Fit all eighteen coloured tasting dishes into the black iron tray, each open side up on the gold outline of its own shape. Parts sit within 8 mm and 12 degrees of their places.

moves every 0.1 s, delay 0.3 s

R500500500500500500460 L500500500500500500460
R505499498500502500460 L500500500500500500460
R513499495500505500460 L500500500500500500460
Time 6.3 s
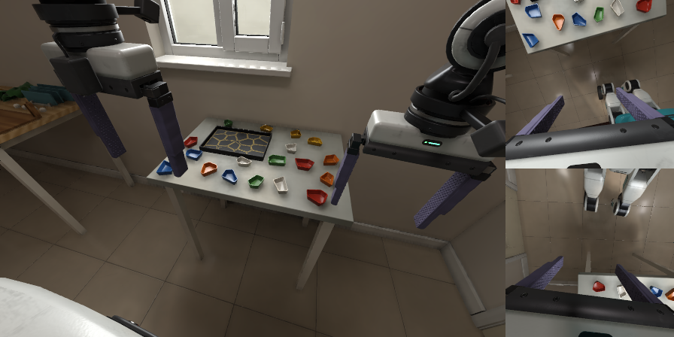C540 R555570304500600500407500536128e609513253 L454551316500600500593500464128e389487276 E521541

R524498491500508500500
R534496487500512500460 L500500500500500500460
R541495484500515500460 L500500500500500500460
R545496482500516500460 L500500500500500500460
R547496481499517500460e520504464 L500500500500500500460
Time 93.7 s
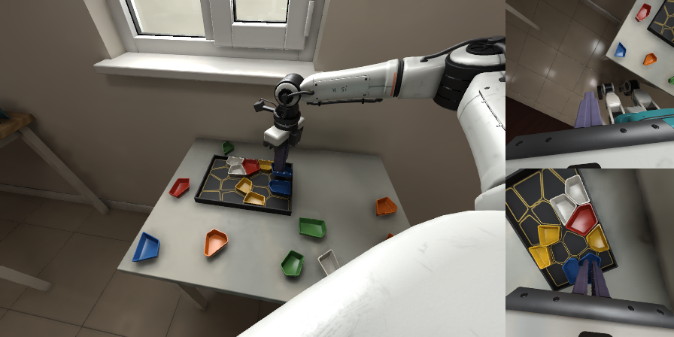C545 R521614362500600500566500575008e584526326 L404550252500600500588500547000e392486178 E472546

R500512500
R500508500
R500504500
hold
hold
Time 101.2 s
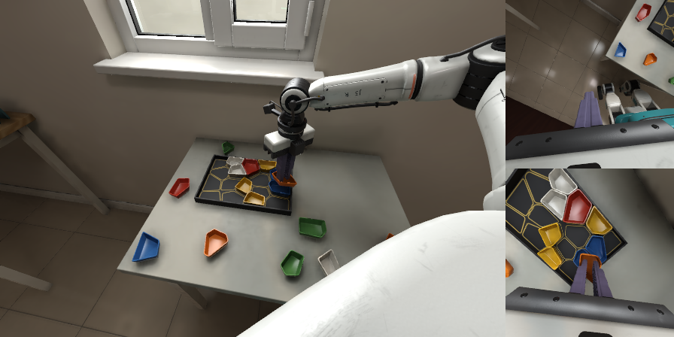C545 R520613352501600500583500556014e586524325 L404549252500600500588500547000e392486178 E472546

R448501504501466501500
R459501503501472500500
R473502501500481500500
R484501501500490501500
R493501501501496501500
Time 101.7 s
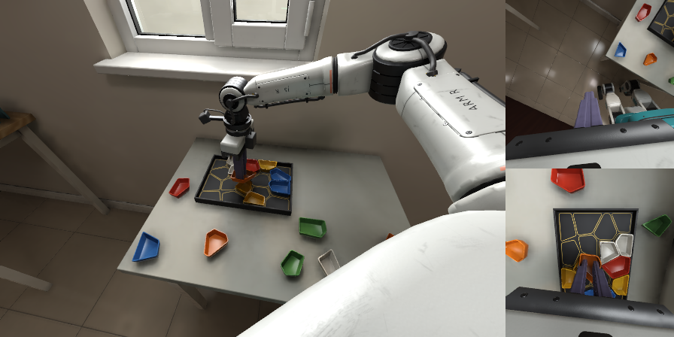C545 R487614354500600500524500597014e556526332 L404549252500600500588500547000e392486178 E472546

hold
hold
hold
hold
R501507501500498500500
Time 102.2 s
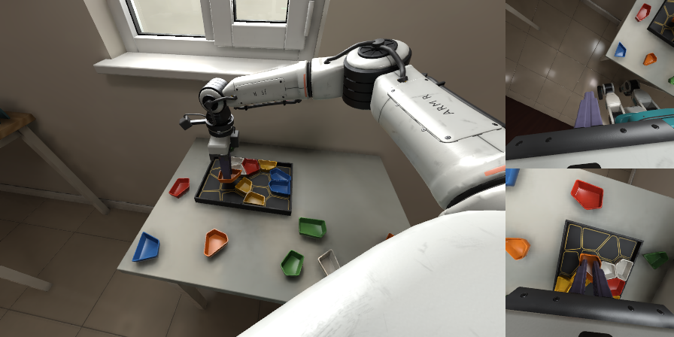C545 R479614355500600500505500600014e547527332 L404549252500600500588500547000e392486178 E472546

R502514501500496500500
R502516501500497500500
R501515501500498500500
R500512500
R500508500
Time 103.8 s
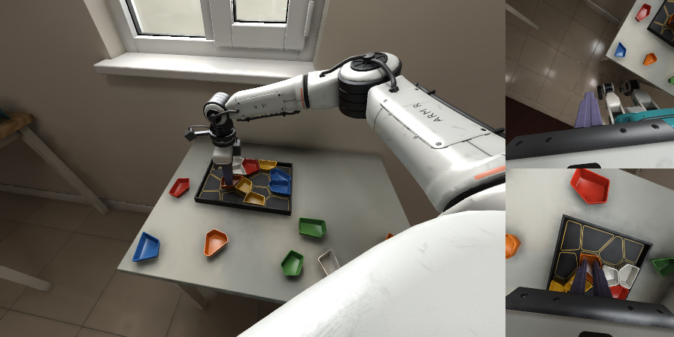C545 R479623355500600500500500600008e547532332 L404549252500600500588500547000e392486178 E472546

R500499500500500500500
hold
hold
R500488500
R500476498
R499477490
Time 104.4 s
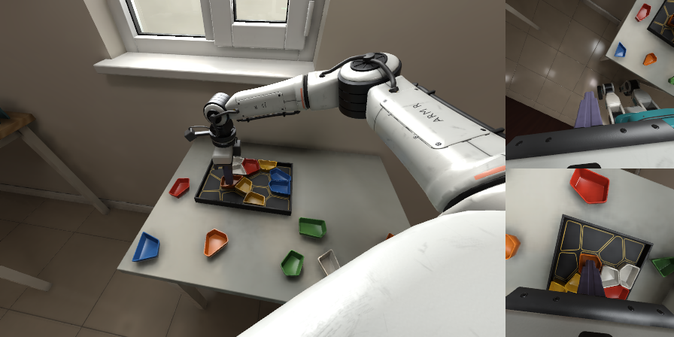C545 R480623355500600500500500600000e547532332 L404549252500600500588500547000e392486178 E472546

R498485480500499500500
R496491468500498500500
R494495458500498500500e500490499
R494498450499497500500e497488498
R494499446499497500500e493490498
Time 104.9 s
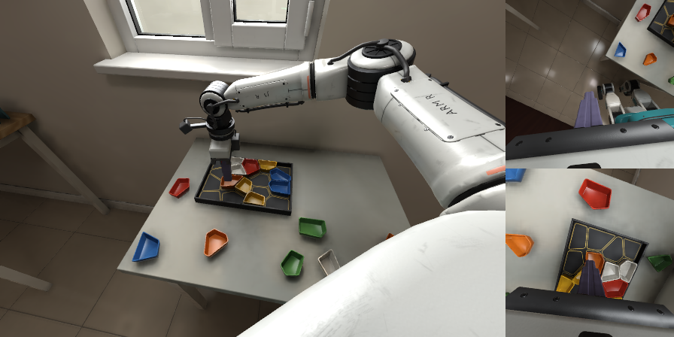C545 R479614350500600500500500600000e549527332 L404549252500600500588500547000e392486178 E472546

R493501445499497500500e488494498
R493502446500497500500e485498498
R495504453e485500498
R496505463499499500500
R497505476
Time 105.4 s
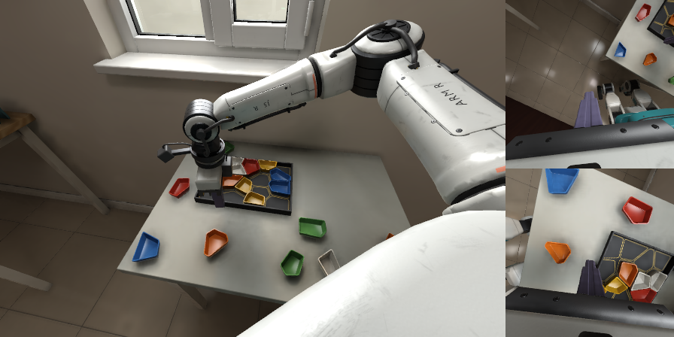C545 R476613323500600500495500600000e547522331 L404549252500600500588500547000e392486178 E472546

R498505486499499500500
R499504493
hold
hold
R500500500
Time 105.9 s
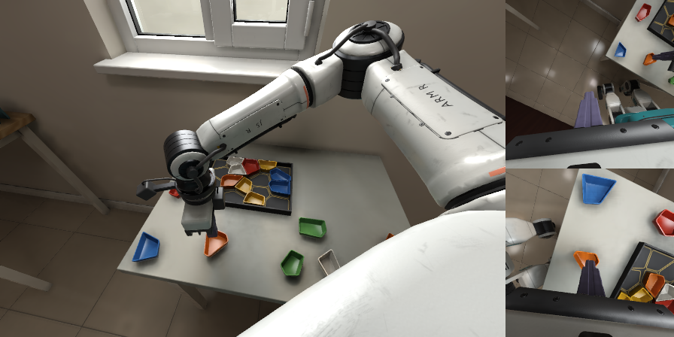C545 R474615305500600500492500600000e540522330 L404549252500600500588500547000e392486178 E472546

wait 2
R500507500500499500500
R500513500500498500500
R500515500500498500500
R499514500
R500511500
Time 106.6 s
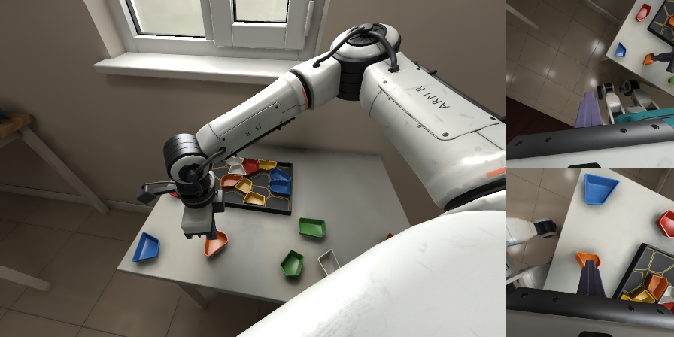C545 R474617305500600500491500600000e540523330 L404549252500600500588500547000e392486178 E472546

R500508501
hold
hold
hold
R500500500500500500518
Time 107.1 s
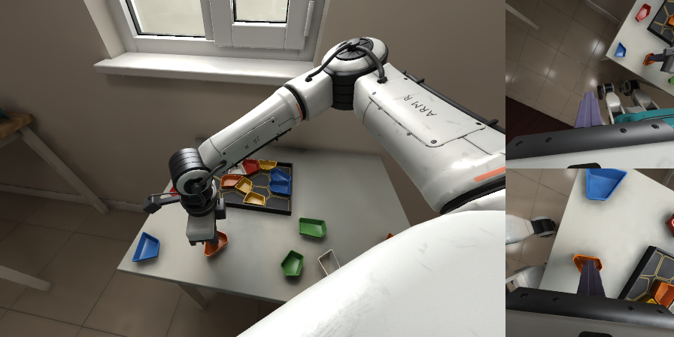C545 R474623305500600500490500599000e538527330 L404549252500600500588500547000e392486178 E472546

hold
hold
hold
hold
hold
hold
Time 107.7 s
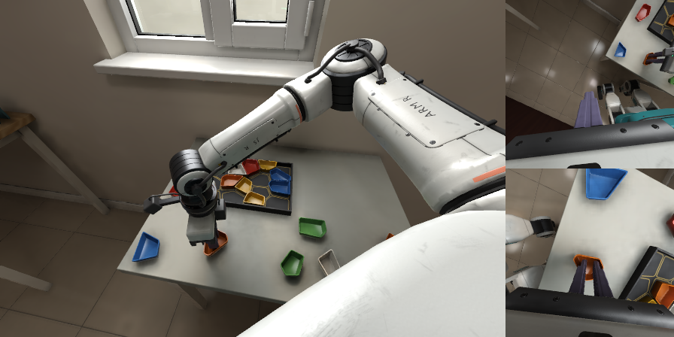C545 R474624305500600500490500599016e538527330 L404549252500600500588500547000e392486178 E472546

hold
R500486499
R500474501500501500500
R500478510500506500500
R499487520500512500500
R499492534500520500500
R498494545500527500500e508497501
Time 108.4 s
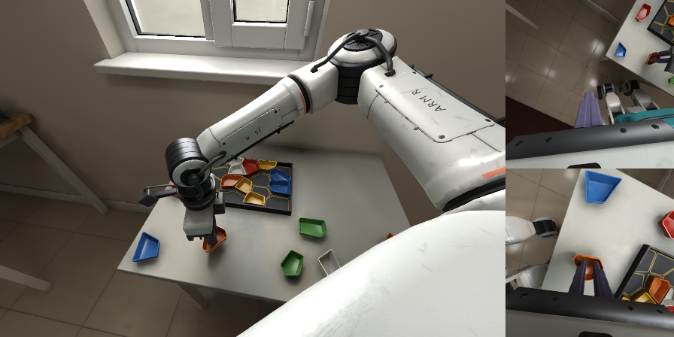C545 R474617305500600500491500600016e540524330 L404549252500600500588500547000e392486178 E472546

R498496551500531500500e506499501
R498497555500533500500e503503501
R498499557500534500500e498504500
R498499557501534500500
R498500556501534500500
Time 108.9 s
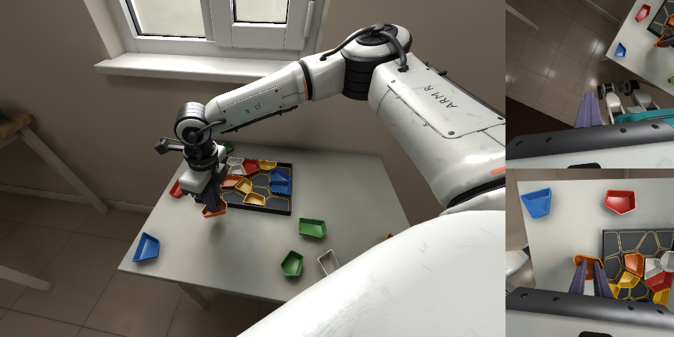C545 R473614328500600500538501593016e544523331 L404550252500600500588500547000e392486178 E472546

R498501555501533500500
R498502548501529500500
R498502539501523500500
R499502526501516500500
R499502515501509500500
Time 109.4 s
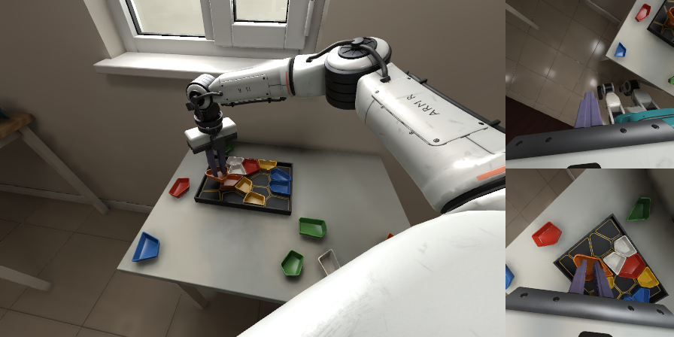C545 R472613359500600499586501551016e539527330 L404549252500600500588500547000e392486177 E472546

R499501507501504500500
hold
R500500500
hold
R500501500
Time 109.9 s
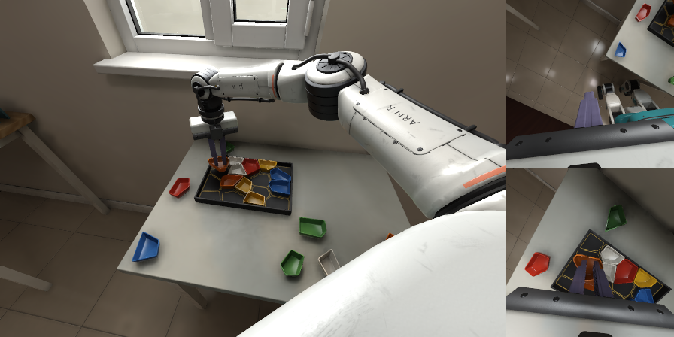C545 R471614369500600499595500530016e532531329 L404549252500600500588500547000e392486178 E472546

R500507501500499500500
R500514501500498500500
R500517500
R500515500
R500511500
R499508500
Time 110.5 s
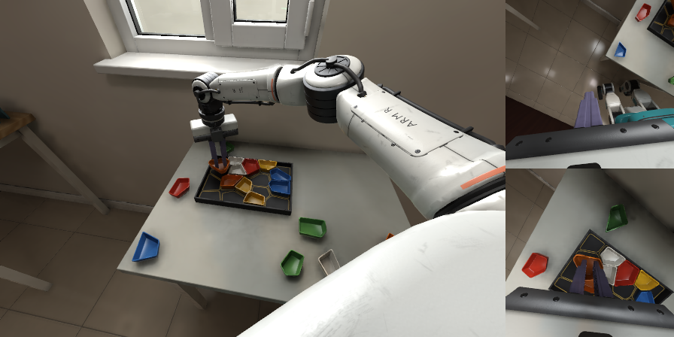C545 R471617369500600500595500532016e532533329 L404549252500600500588500547000e392486178 E472546

hold
hold
hold
R500502500500500500492
R500502500500500500492
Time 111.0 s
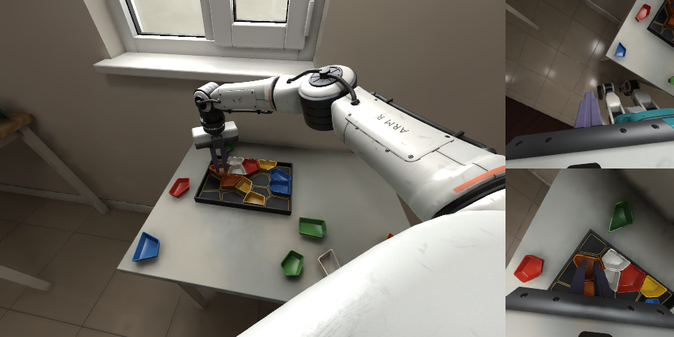C545 R471622369500600500595500532016e531536328 L404549252500600500588500547000e392486178 E472546

R500502500500500500492
hold
R500501500500500500494
hold
hold
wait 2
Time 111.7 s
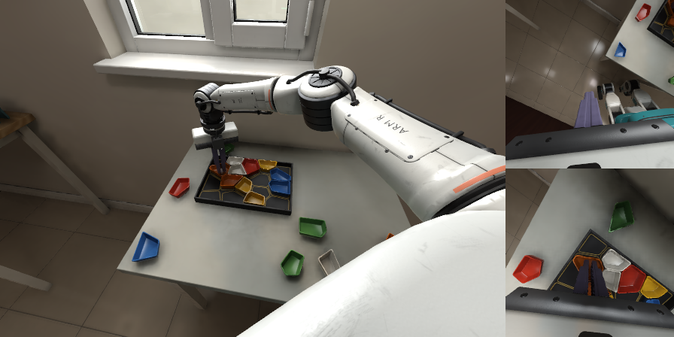C545 R471623369500600500595500532007e531536328 L404549252500600500588500547000e392486178 E472546

hold
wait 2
R500488500
R499476498
R495478491
R490487481500502500500
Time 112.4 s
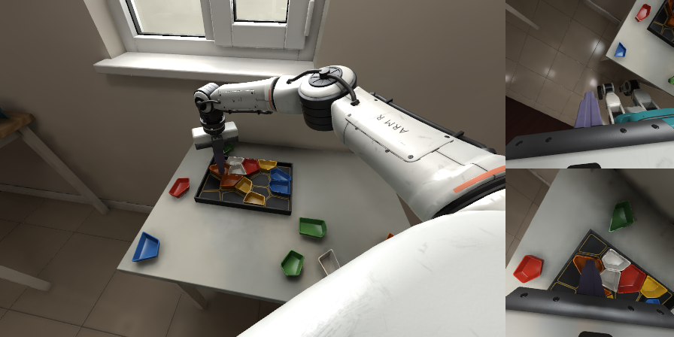C545 R471623369500600500595500532000e531536328 L404549252500600500588500547000e392486178 E472546

R483492470500504500500
R477494460500505500500
R473496453500505500500
R472498450499506500500
R471499449499506500500e479491491
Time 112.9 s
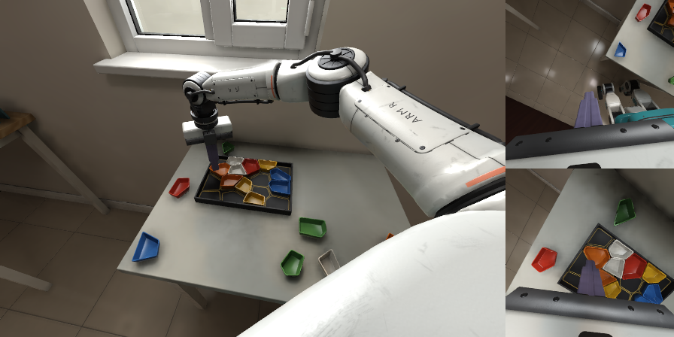C545 R466614361500600500596500529000e532529328 L404549252500600500588500547000e392486178 E472546

R471500448499506500500
R471501448500506500500
R471502449500506500500
R471503449499506500500
R472503449499506500500
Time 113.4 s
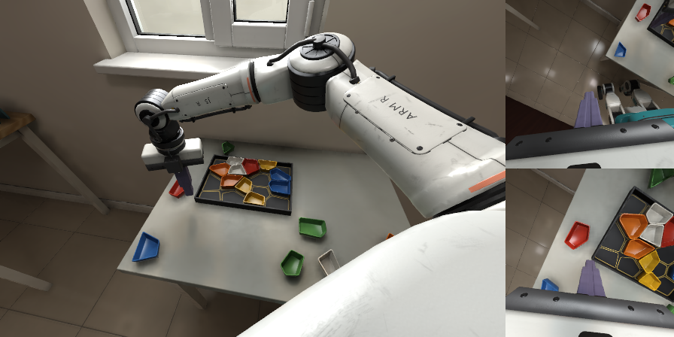C545 R451613333500600500598500519000e523524324 L404549252500600500588500547000e392486178 E472546

R476504456500505501500
R480504465500504501500
R487504478
R493503488500501500500
R497502495500501500500
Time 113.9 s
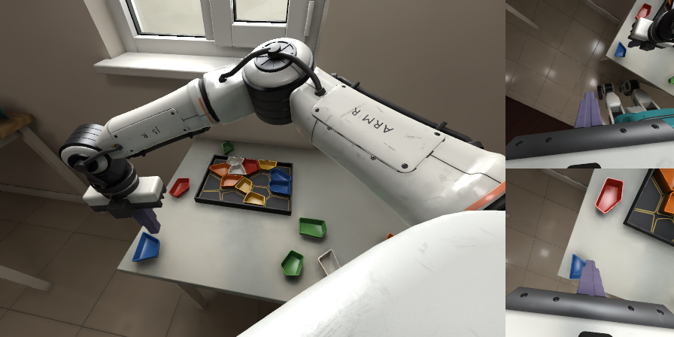C545 R436614306500600500600500508000e507524315 L404549252500600500588500547000e392486178 E472546

R499501498
hold
R500500500
hold
hold
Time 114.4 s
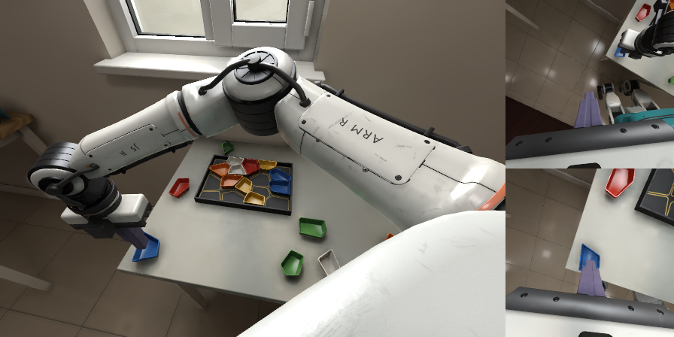C545 R432616299500600500600500505000e503526311 L404549252500600500588500547000e392486178 E472546

R500507501
R500514501
R499516501
R499514501
R500511500500499500500
R500508500
R500504500
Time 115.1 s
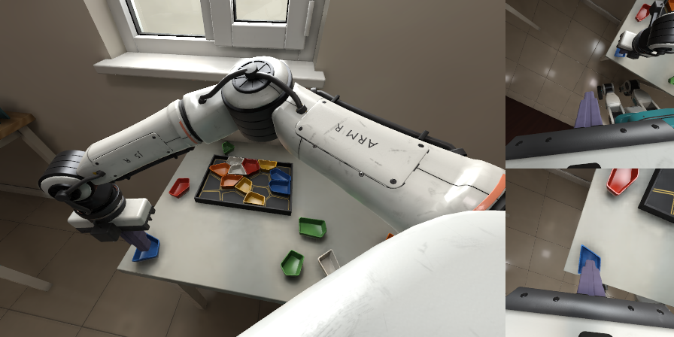C545 R432620299500600500600500505000e502529311 L404549252500600500588500547000e392486178 E472546

hold
hold
hold
R500499500500500500522
hold
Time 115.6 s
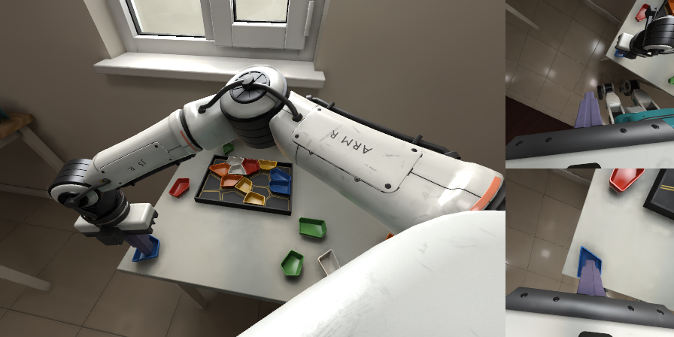C545 R432624299500600500600500506000e501531310 L404549252500600500588500547000e392486178 E472546

hold
hold
hold
hold
hold
hold
